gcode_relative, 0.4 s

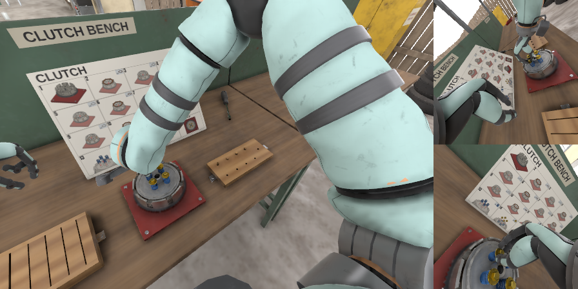R 471 -38 128, 0 -1 -100, 100 -9 0, 12, tips 11 28 105, 20 51 105, 4 53 106. L 477 176 221, 0 -1 -100, -61 79 -1, 5, tips 13 -27 105, 13 -52 106, 6 -37 62. Base. Head -29 41. Camera 117 -39 551, 60 -37 -71, -48 -87 5

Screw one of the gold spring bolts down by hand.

T1 G91 G1 X-0.1 Y-0.4 Z0.0 A0.1 B-0.1 C47.9 S18.3
T1 M100 (thumb) 1.4 -0.7 -0.1
T1 M100 (index) 0.0 1.4 0.0
T1 M100 (middle) 1.1 0.0 -0.5
T2 G91 G1 X0.2 Y-0.7 Z0.0 A0.0 B0.0 C0.0 S5.0
